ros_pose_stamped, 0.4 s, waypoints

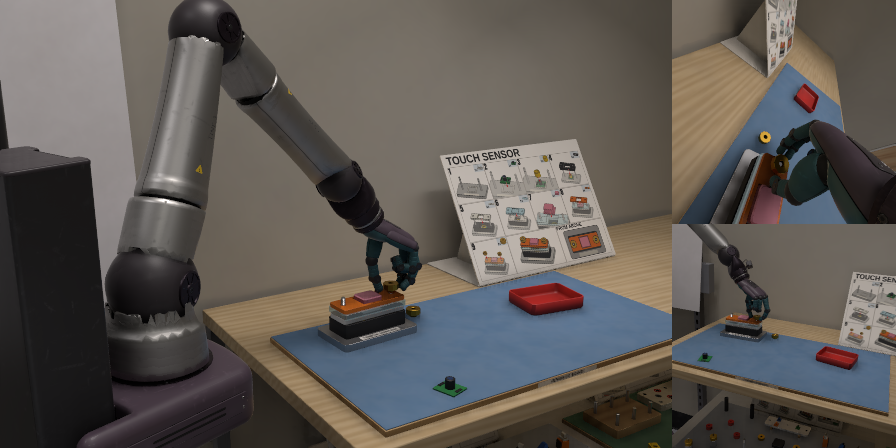R 579 21 98, -1 2 -100, 93 -38 -2, 31, tips 15 24 124, 23 70 126, 6 70 125, -10 41 65, -22 39 59. Base. Camera -470 -787 571, 72 64 -26, 66 -75 -1
pose: {position: {x: 0.5786, y: 0.0205, z: 0.0980}, orientation: {x: -0.829, y: -0.559, z: 0.000, w: 0.010}}
gripper: {position: 0.0308}
thumb: {thumb_x: 0.0152, thumb_y: 0.0240, thumb_z: 0.1241}
index: {index_x: 0.0234, index_y: 0.0696, index_z: 0.1257}
middle: {middle_x: 0.0064, middle_y: 0.0699, middle_z: 0.1250}
ring: {ring_x: -0.0098, ring_y: 0.0407, ring_z: 0.0654}
little: {little_x: -0.0216, little_y: 0.0395, little_z: 0.0594}
base: {forward: 0.0000, left: 0.0000, turn_left: 0.000}

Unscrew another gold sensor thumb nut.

pose: {position: {x: 0.5809, y: 0.0209, z: 0.1002}, orientation: {x: -0.988, y: -0.155, z: 0.001, w: -0.001}}
thumb: {thumb_x: 0.0145, thumb_y: 0.0240, thumb_z: 0.1241}
index: {index_x: 0.0234, index_y: 0.0695, index_z: 0.1257}
middle: {middle_x: 0.0064, middle_y: 0.0700, middle_z: 0.1250}
ring: {ring_x: -0.0098, ring_y: 0.0407, ring_z: 0.0655}
little: {little_x: -0.0214, little_y: 0.0390, little_z: 0.0596}
